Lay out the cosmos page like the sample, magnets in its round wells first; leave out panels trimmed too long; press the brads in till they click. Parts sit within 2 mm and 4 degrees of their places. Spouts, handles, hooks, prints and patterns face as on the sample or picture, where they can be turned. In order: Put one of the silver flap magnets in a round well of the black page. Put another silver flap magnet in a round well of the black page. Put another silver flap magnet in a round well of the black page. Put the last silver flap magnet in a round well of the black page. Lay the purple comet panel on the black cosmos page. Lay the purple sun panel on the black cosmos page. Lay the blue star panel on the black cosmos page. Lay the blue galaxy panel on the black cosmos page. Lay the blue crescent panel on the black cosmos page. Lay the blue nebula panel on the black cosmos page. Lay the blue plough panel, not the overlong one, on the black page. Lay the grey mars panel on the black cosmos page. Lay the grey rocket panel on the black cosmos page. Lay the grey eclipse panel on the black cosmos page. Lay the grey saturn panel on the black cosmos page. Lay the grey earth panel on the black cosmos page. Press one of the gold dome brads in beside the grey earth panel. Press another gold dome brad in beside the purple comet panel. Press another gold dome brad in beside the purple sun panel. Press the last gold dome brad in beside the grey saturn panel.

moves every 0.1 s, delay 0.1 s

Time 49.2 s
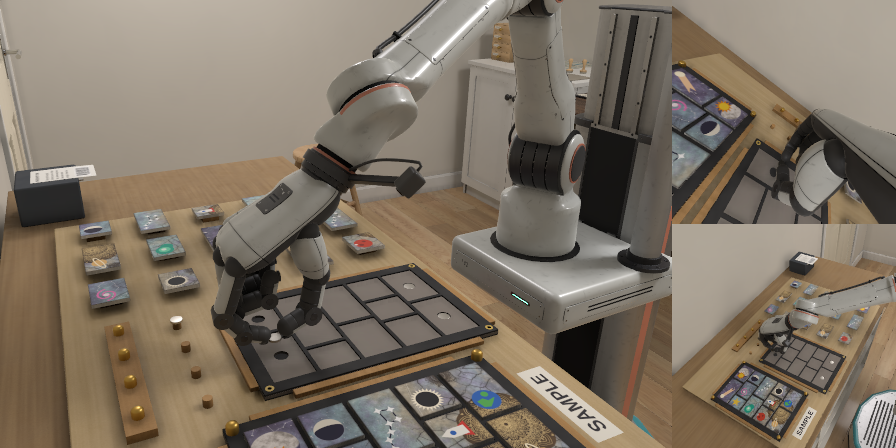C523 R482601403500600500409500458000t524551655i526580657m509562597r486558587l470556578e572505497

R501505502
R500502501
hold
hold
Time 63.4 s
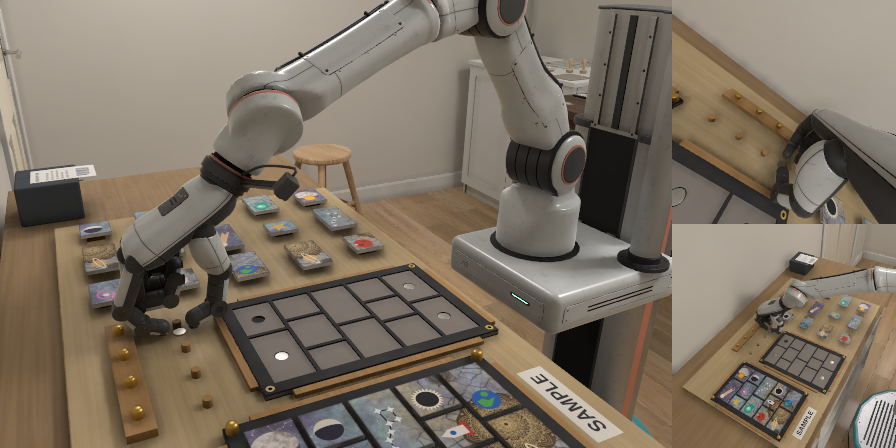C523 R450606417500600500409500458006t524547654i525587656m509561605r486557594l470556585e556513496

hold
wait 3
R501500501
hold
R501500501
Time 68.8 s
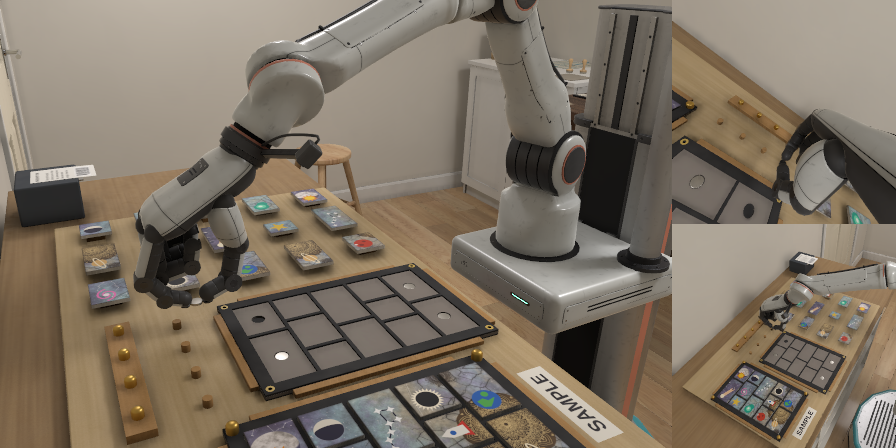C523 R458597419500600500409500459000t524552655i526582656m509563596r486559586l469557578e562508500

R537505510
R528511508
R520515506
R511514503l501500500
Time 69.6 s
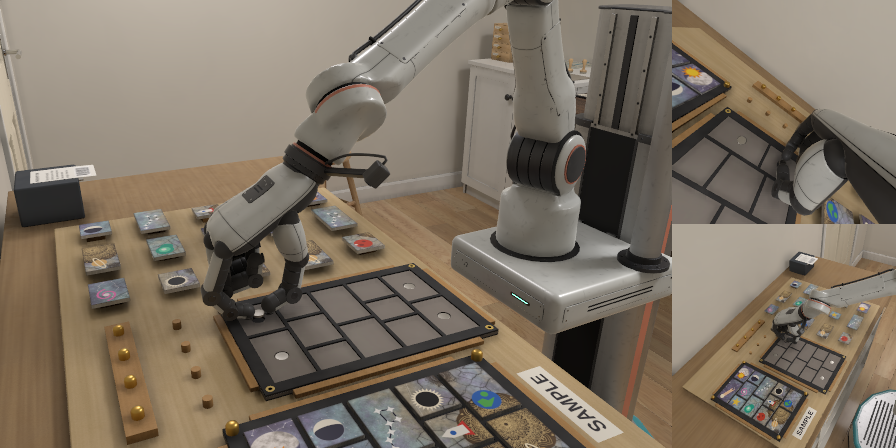C523 R474605423500600501409500459000t524552655i526582656m509563596r486559586l469557578e573502506

hold
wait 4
R500501502
R499503502
R499503502
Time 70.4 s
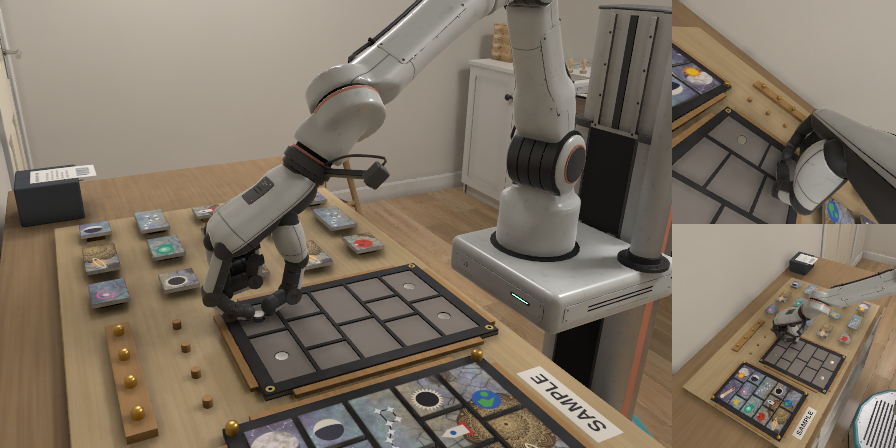C523 R474605423500600501409500459000t524552655i526582656m509563596r486559586l469557578e573502505

R500502501
R502501501
Rt500501500
Ri500499500
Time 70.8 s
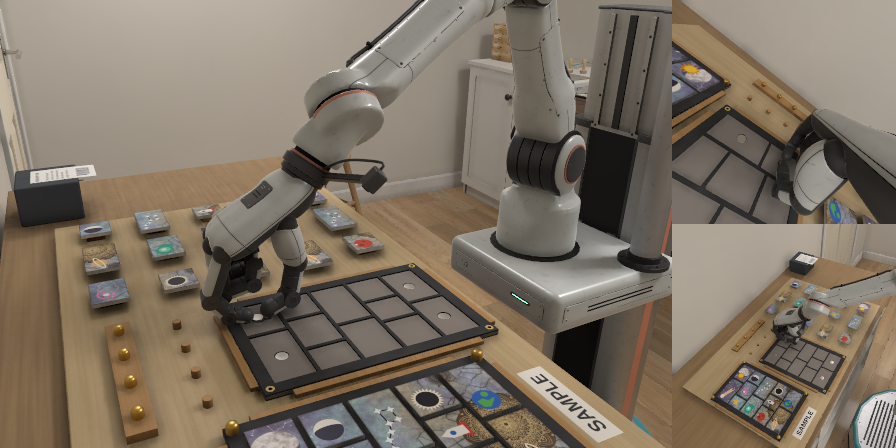C523 R474606423500600501409500459000t524552655i526582656m509563596r486559586l469557578e572502505

Rt500499500i500501500
hold
Rt500497500i500503501
Ri499503501
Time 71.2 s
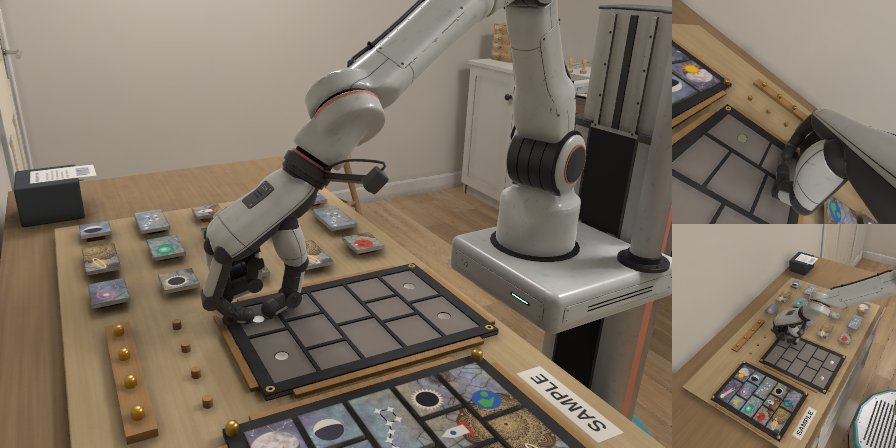C523 R474607423500600501409500459000t524551654i526582656m509563596r486559586l469557578e572502505

Rt500497500
Ri499503500
Ri499503501
Rt500498501
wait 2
R501495501
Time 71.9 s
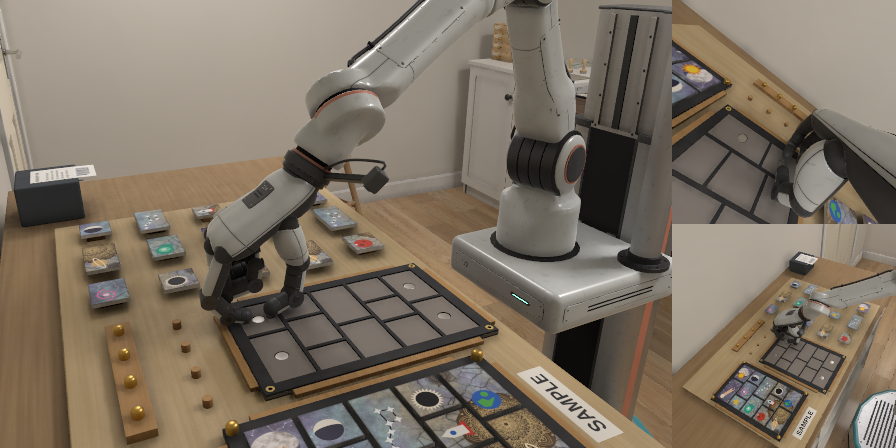C523 R474606423500600501409500459004t524549654i525585656m509563596r486559586l469557578e573502505

R501489502t500495501i499505501
R498480507t500490500i499509500m500500503r500500503l500500502
R495474516t499487500i498512499m499499507r500498505l501498504
R490477529t499488502i499511501m499499507r500498506l501498504
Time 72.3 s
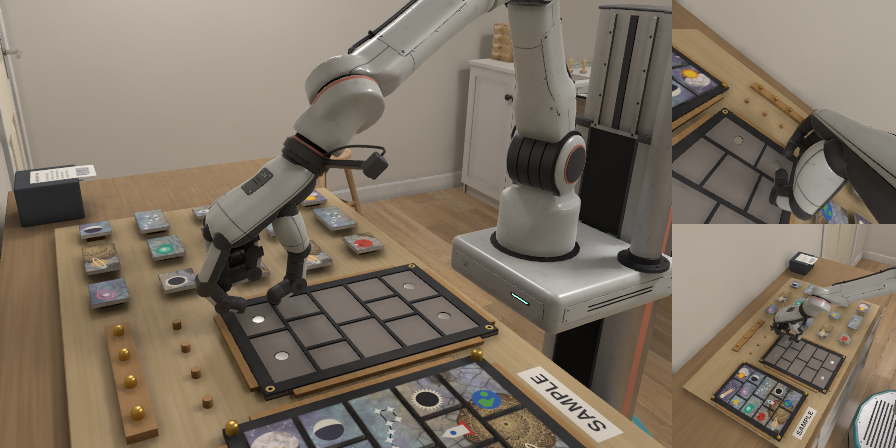C523 R474601425500600501409500459016t524541655i524593657m509562598r486559587l469557579e574501507

R485484542t499493501i499507501m500500505l501499504
R482492548500499500500m500500503r500500503
R483496548l500500502
R483498548
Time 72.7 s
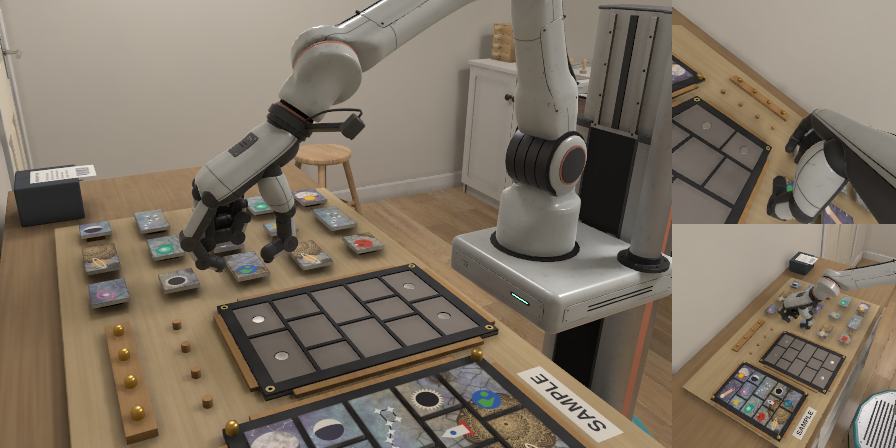C523 R467595442500600501409500458029t523532656i523602657m509562605r486557593l470555584e577499514

R483498549500500500500
R483499548500499500500
R484500547
R485499544
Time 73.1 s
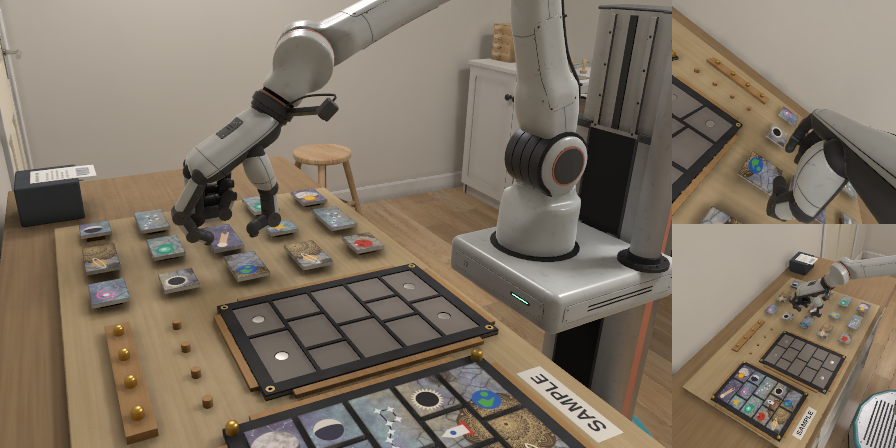C523 R460595463500600500410500457029t523531656i523602657m509562605r486557593l469555584e577498520

R487499539
R489500532501499500500
R491502526
R494504517
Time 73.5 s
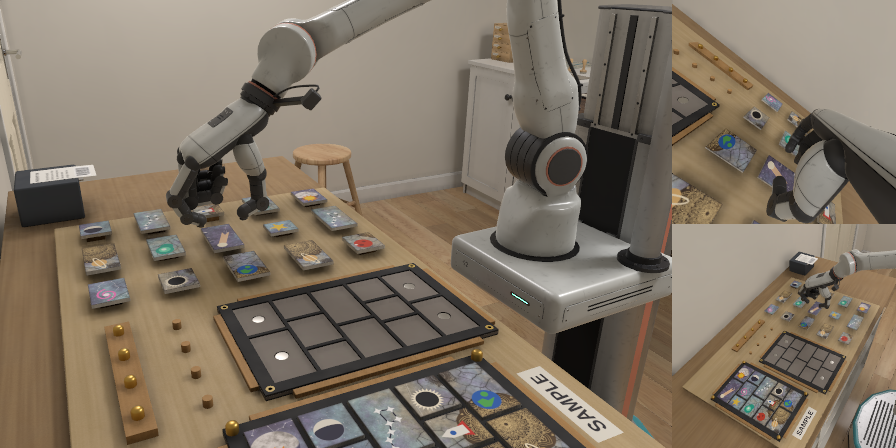C523 R454595479500600500410500456029t523531656i523602657m509562605r486557593l469555584e576498523

R497505511
R499504505
R500502502
hold
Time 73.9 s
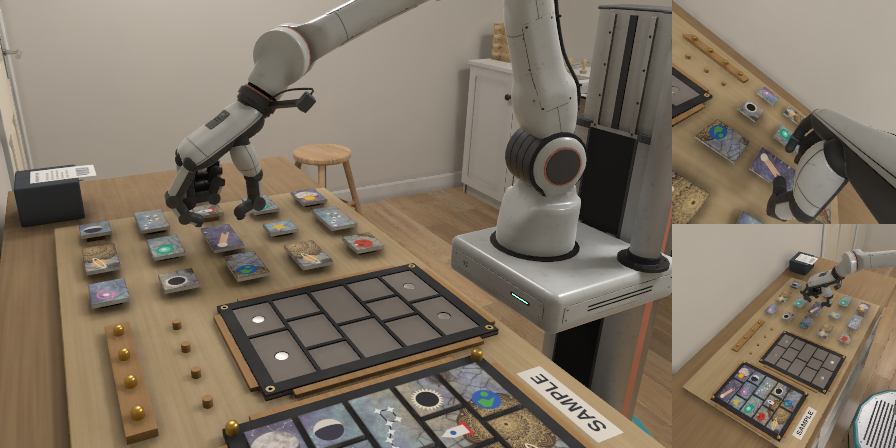C523 R452597483500600500410500456029t523531656i523602657m509562605r486557593l469555584e575498523

hold
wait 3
R501500500
hold
hold
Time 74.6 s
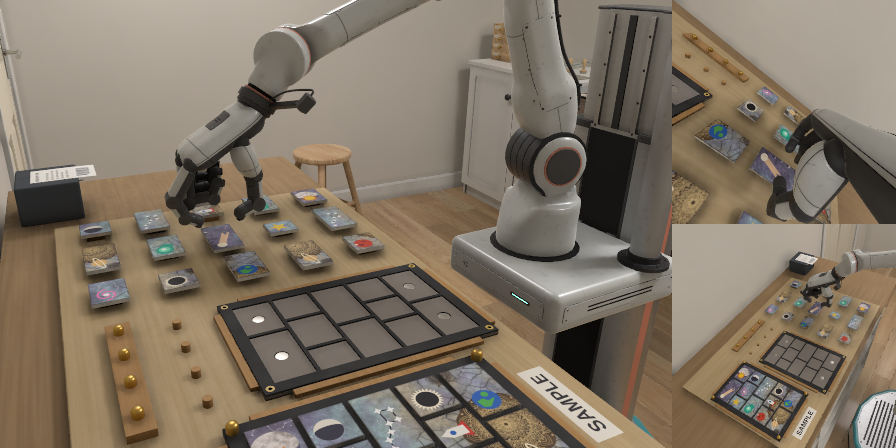C523 R453598483500600500410500456029t523531656i523602657m509562605r486557593l469555584e574498523

hold
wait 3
R501507500
R501515500
R501516500500501500500
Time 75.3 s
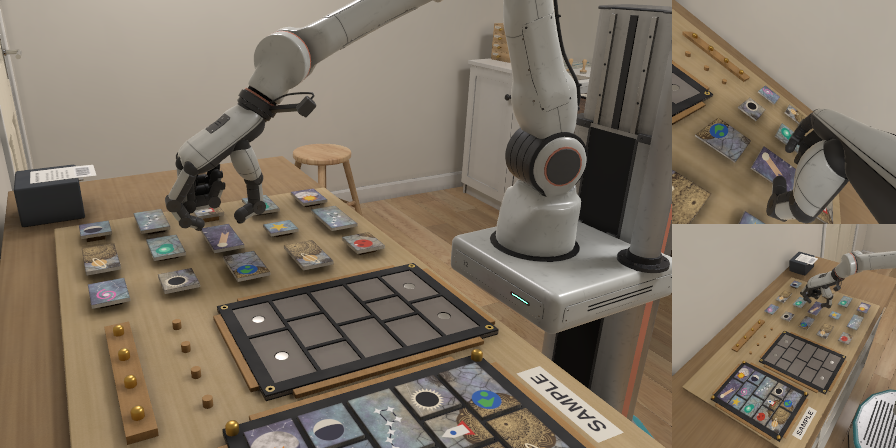C523 R453600482500600500410500456029t523531656i523602657m509562605r486557593l469555584e574499523

R501510501
R501504501
R501502501
hold
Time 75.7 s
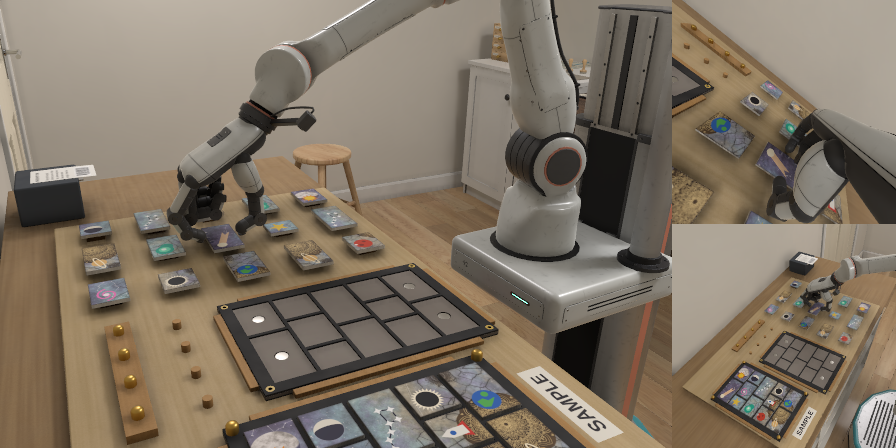C523 R453604482500600500410500457029t523531656i523602657m509562605r486557593l469555584e572499523

hold
Rt500502499i500497499
Rt501505499i501495499
R501499500
Ri501495500
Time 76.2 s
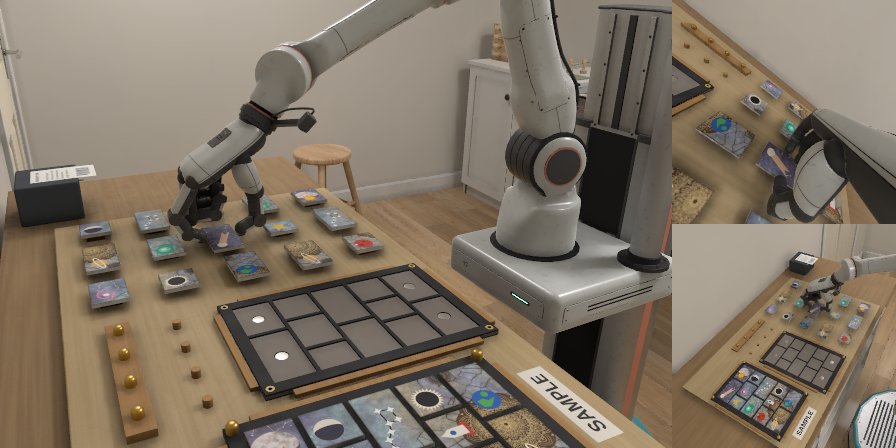C523 R453604483500600500410500457026t523534655i523599657m509562605r486557593l469555584e572499523

Ri500498499
Rt500503499i500497499m500500497r500500497l501501498
Rm500500496r500500496l501501496
Rm500500495r500500496
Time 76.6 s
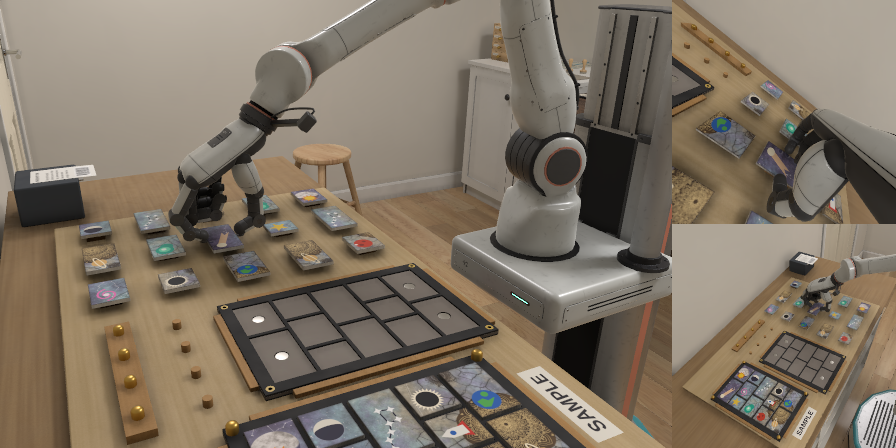C523 R453604482500600500410500457024t524535655i524598657m509562604r486557593l469556584e572499523

Rm500500496r500501496l500501497
hold
Rm500500498r500501498l500500498
R501498501
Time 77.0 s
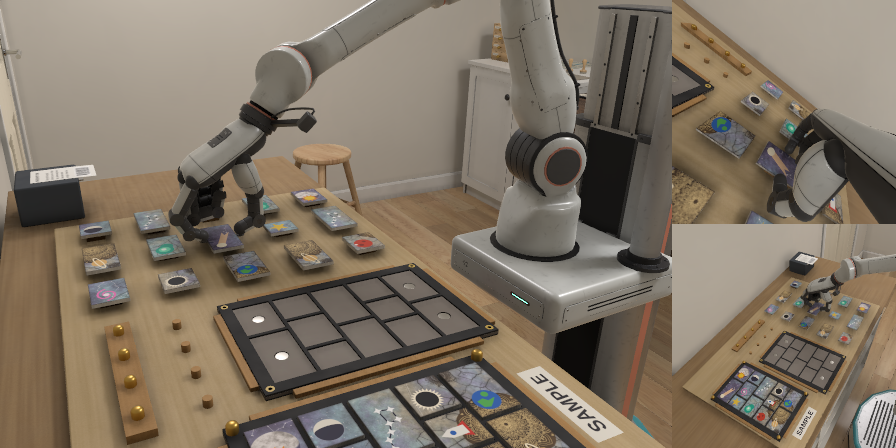C523 R453604482500600500410500457024t524535655i524598657m509562599r486558588l469557579e572499523

R501494501
R501488499
R504481492
R507477482
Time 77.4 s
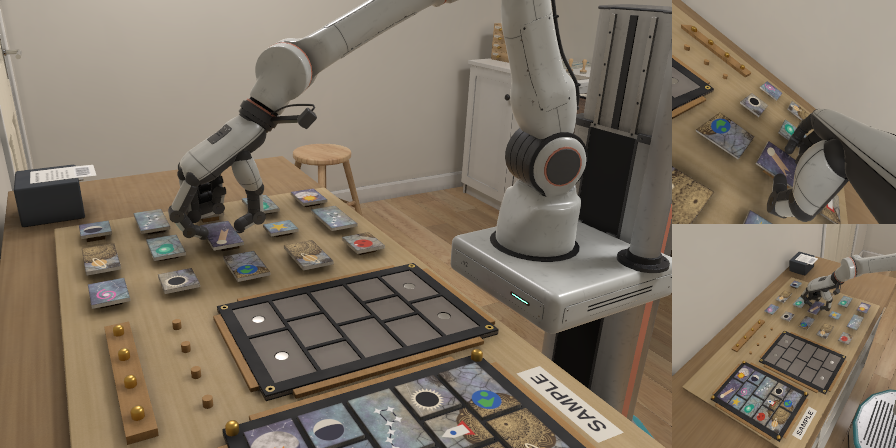C523 R453602482500600500410500457024t524535655i524598657m509562598r486558587l469557578e573499523

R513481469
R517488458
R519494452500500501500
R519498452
